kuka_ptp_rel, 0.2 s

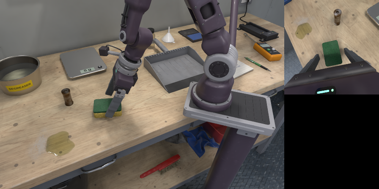R joints 5 27 28 139 51 -12 120, 430 82 42, 38 17 -91, 43 -90 1, 98. Camera 161 556 538, 23 -72 -65, -95 -31 1

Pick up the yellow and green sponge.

PTP_REL {A1 1.70, A2 2.35, A3 2.16, A4 0.01, A5 -1.33, A6 -2.19, A7 0.78}
GRIP(75.0)
